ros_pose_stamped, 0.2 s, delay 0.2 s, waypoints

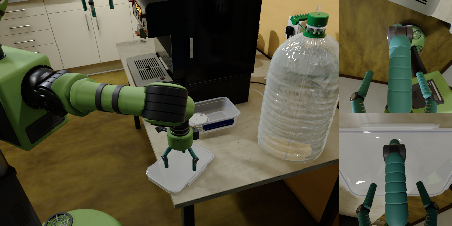R 296 -430 16, 0 0 -100, -94 -33 0, 96. L 476 -6 450, 0 0 -100, 0 -100 0, 102. Camera -347 -787 754, 70 42 -58, 48 -87 -6
right_pose: {position: {x: 0.2958, y: -0.4301, z: 0.0156}, orientation: {x: 0.816, y: -0.578, z: 0.002, w: 0.001}}
right_gripper: {position: 0.0963}
left_pose: {position: {x: 0.4764, y: -0.0060, z: 0.4501}, orientation: {x: 1.000, y: 0.001, z: 0.000, w: 0.001}}
left_gripper: {position: 0.1020}

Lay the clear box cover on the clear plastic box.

right_pose: {position: {x: 0.2940, y: -0.4308, z: 0.0246}, orientation: {x: 0.816, y: -0.578, z: 0.000, w: 0.001}}
right_gripper: {position: 0.0958}
left_pose: {position: {x: 0.4770, y: -0.0067, z: 0.4500}, orientation: {x: 1.000, y: 0.001, z: 0.000, w: 0.000}}
